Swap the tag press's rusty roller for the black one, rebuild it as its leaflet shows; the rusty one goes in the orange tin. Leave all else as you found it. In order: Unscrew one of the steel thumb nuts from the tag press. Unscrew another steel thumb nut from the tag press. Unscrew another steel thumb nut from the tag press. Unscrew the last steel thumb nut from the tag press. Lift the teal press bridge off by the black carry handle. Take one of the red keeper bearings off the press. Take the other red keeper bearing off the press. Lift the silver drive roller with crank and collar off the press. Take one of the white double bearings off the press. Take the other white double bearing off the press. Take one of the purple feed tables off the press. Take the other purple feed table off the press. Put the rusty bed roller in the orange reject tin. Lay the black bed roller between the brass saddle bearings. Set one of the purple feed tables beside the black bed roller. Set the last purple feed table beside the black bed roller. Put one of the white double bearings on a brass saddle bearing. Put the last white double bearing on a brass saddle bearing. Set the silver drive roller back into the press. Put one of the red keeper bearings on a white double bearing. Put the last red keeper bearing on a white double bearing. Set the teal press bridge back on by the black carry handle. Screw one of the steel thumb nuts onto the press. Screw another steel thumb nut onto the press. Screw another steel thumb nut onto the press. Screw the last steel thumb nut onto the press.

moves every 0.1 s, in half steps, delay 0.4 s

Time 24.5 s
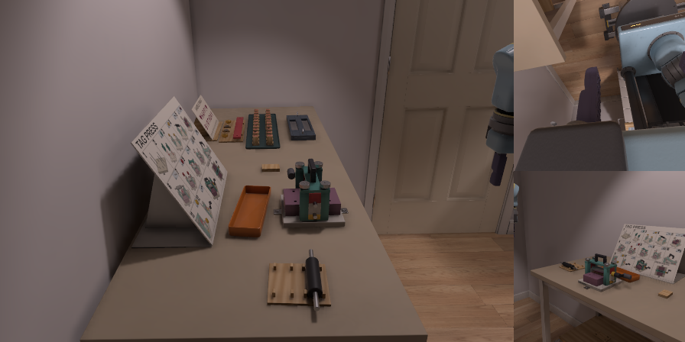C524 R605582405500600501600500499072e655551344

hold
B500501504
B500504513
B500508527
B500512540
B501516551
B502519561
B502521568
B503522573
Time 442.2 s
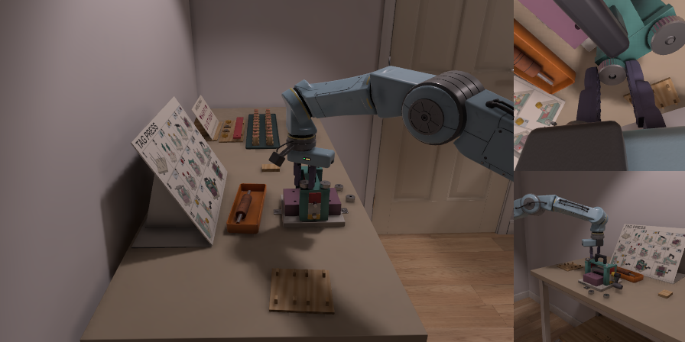C524 R523609464499600500583501444024e571546400

R517504498498608496500
R515504495498606496500
R514504493496608497500
R512504492496592497500
R506504495499550498500
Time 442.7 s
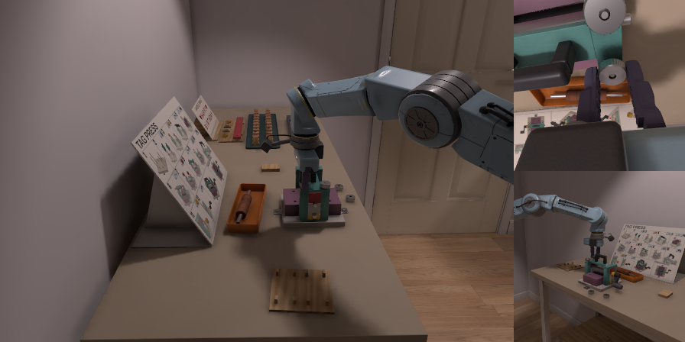C524 R526609466499600501495501400024e569546398

R505504496499516498500
hold
hold
R500500500500500500500
hold
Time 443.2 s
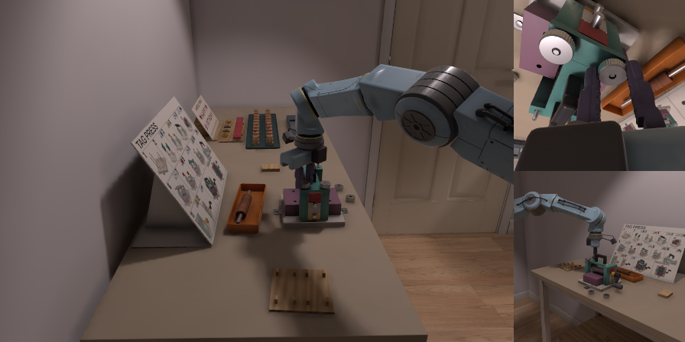C524 R528609465500600501424500435024e567544395

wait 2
R500500500500500500510
R502502499500498500505
R504502498499498498500
R502502499
R500502500500490500500
R495500504498452501500
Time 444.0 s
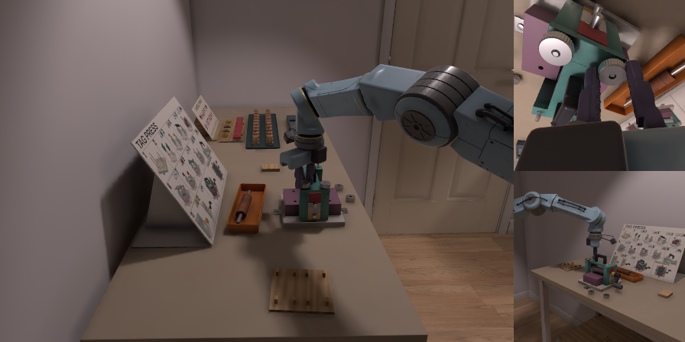C524 R528609465500600501423500437026e567544395

R494498510499412503500
R491500509501394502500
R488500503501394502500
R487500500500396500500
R488502499500396500500
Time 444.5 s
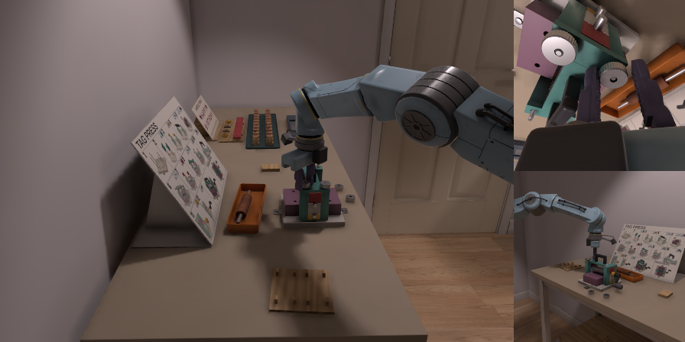C524 R528609465500600500434500425029e567545396

R489500496501396502500
R490500494501394502500
R489500492501394502500
R491500491500392500500
R495498489500394500500
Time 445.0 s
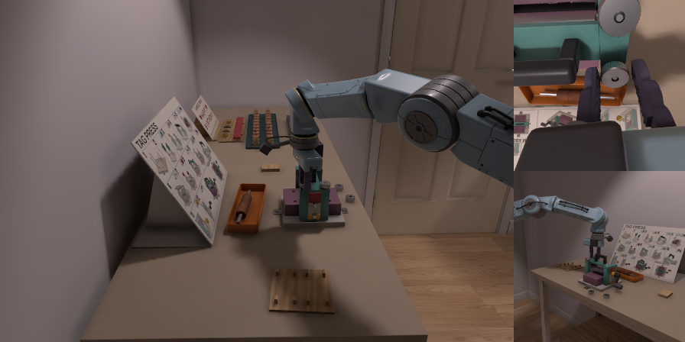C524 R525609467500600500528500404029e570548399

R498498487501394502500
R499500485501394502500
R502500486500390500500
R505500488500390500500
R508500489501390502500
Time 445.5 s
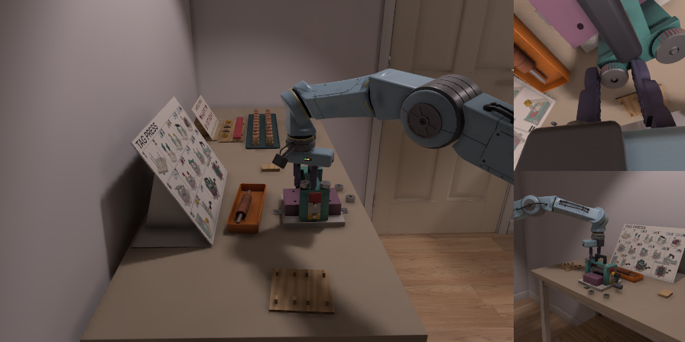C524 R523609464500600500596500473029e571547400

R509500491501390502500
R512498492501390502500
R513500496500392500500
R513498498501394502500
R512500501499396503500
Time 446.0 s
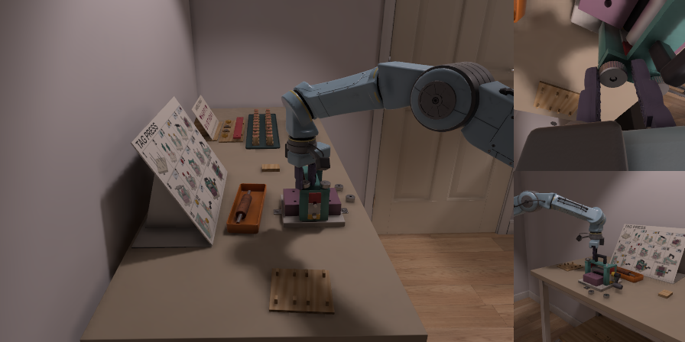C524 R524609461500600500573500568029e575541400

R512500501501398502500
R511500504501398502500
R511498508501396502500
R509502509500398500500
R505502511500402500500e519520520
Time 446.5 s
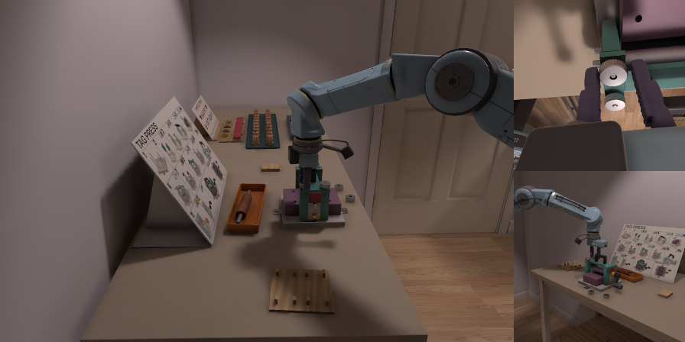C524 R527609460500600500481500598029e581537403

R501500511499418503470e523524524
R502498508499456503500e514514515
R497500499500502500500e497502499
R497500495501554497500e485490487
R496500491499588498500
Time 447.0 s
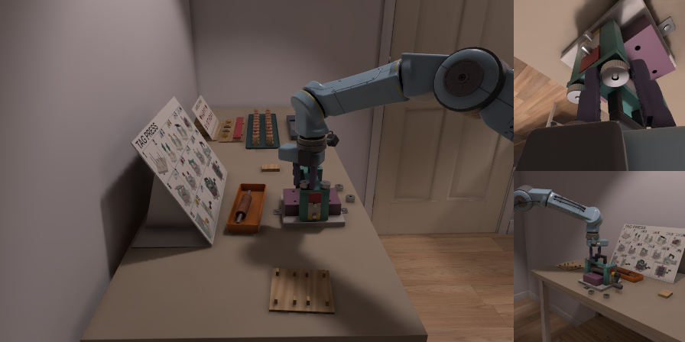C524 R529609462501600500408501540029e586539407

R494500492499598498500
R492500493499600498500
R491500495499602498500
R489500496498604496500
R488502499498604496500
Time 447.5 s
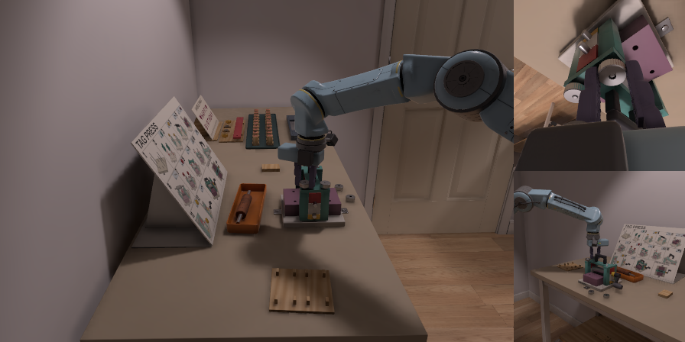C524 R529609462500600500416500555024e585539407

R487502502498606496500
R489502505499606498500
R490502507499606498500
R491502509499608498500
R493502512499608498500
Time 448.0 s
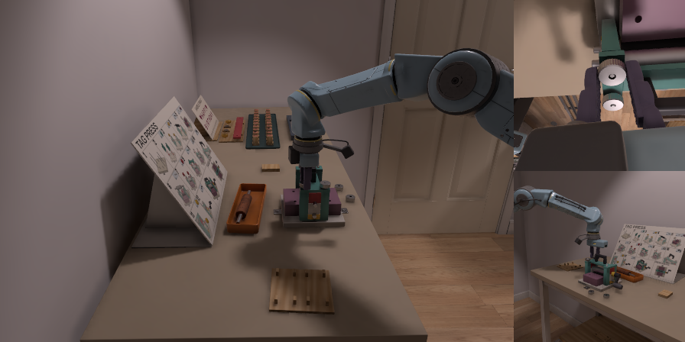C524 R526609460500600500498500600024e581538403

R495502513499610498500
R498502514499610498500
R501502515501608497500
R504502513501608497500
R507502514499608498500
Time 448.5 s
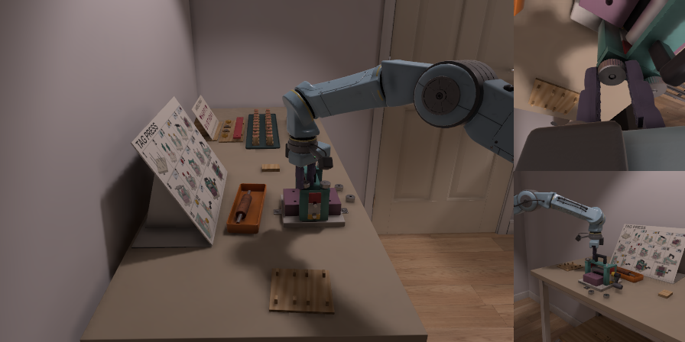C524 R524609461500600500583500555024e575541401

R509502513499608498500
R512502510500608496500
R513502509500608496500
R514502506498608496500
R515502504498608496500
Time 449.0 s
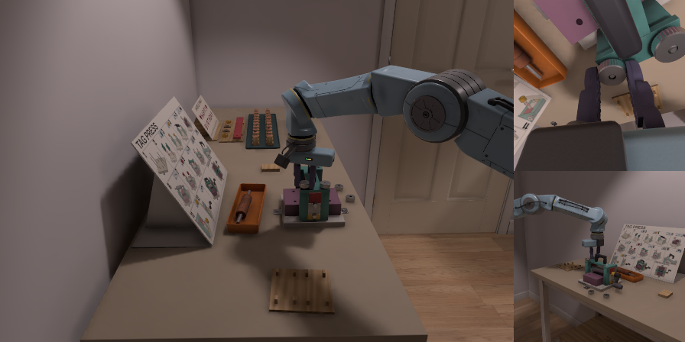C524 R523609464499600500591501458024e572546400

R516502501498606496500
R514502497498610496500
R513502496498608496500e496492491
R513504494499606498500
R510502493497584499500
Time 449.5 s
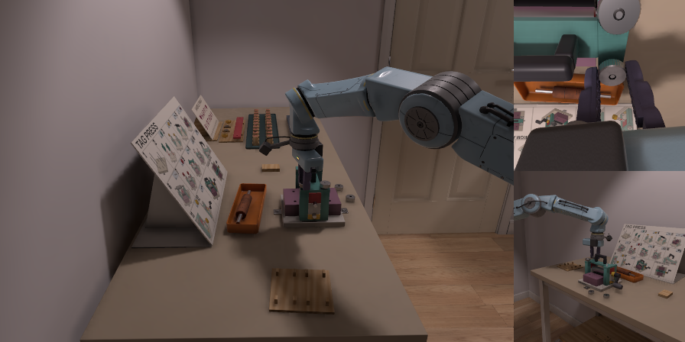C524 R525609466499600500512500401024e570547399

R506502495497540499500
hold
hold
R500500500500500500500
hold
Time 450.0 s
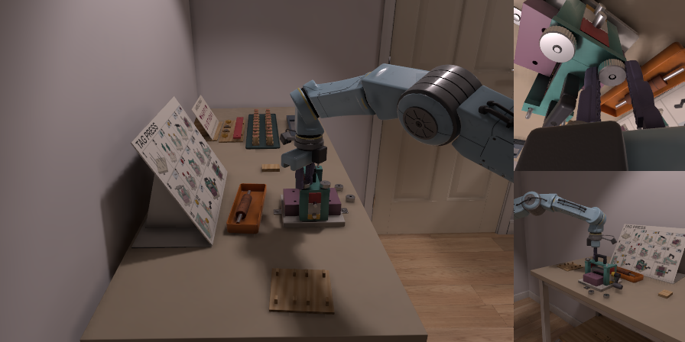C524 R528609465500600500426500433024e568544396

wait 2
R500500500500500500510
R502500499500498500506
R502502499
R502502499
R500502500499496498500
